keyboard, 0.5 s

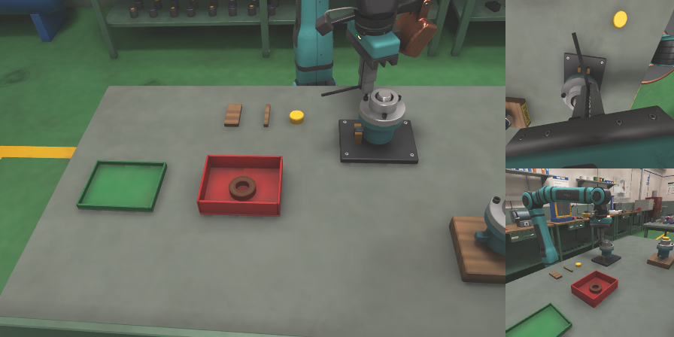R 177 525 697, 1 100 0, -26 0 97, 4. Camera 662, -5 73 68, 100 7 0

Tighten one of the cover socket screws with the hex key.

> d1 w3 e59 x4
